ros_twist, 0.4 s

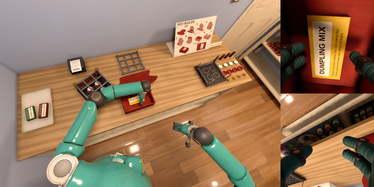R 423 -217 230, 31 8 -95, -26 97 0, 46, tips 0 -32 145, 12 32 147, -12 32 147. L 552 109 38, -4 14 -99, -74 -67 -7, 68, tips 0 44 145, 12 -42 147, -12 -42 147. Base. Camera 191 20 974, 40 8 -91, 38 -92 8

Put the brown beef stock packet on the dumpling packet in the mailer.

right_twist: {linear: {x: 0.000, y: 0.000, z: 0.000}, angular: {x: 0.00, y: 0.00, z: 0.00}}
right_gripper: {position: 0.046}
right_thumb: {thumb_x: 0.000, thumb_y: 0.000, thumb_z: 0.000}
right_index: {index_x: 0.000, index_y: 0.000, index_z: 0.000}
right_middle: {middle_x: 0.000, middle_y: 0.000, middle_z: 0.000}
left_twist: {linear: {x: -0.071, y: 0.050, z: 0.193}, angular: {x: -0.02, y: -0.01, z: -0.02}}
left_gripper: {position: 0.079}
left_thumb: {thumb_x: 0.000, thumb_y: 0.013, thumb_z: 0.000}
left_index: {index_x: 0.000, index_y: -0.014, index_z: 0.000}
left_middle: {middle_x: 0.000, middle_y: -0.014, middle_z: 0.000}
cmd_vel: {linear: {x: 0.000, y: 0.000}, angular: {z: 0.000}}
